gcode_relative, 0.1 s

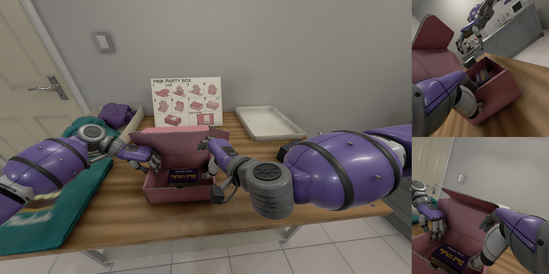R 484 -43 158, 45 38 -81, 87 2 49, 72, tips 15 3 124, 21 90 126, 4 90 125, -12 90 122. L 555 143 51, -1 -28 -96, 7 96 -28, 3, tips 14 -40 123, 21 -57 126, 4 -58 126, -13 -59 122. Base. Camera 190 -12 461, 80 -11 -59, -13 -99 0

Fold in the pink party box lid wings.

T1 G91 G1 X1.9 Y-17.8 Z1.1 A3.6 B1.9 C1.1 S72.7
T2 G91 G1 X0.3 Y-0.1 Z-0.1 A0.0 B0.0 C0.0 S0.0
T2 M100 (thumb) -0.1 -1.1 0.0
T2 M100 (middle) -0.2 -1.7 1.7
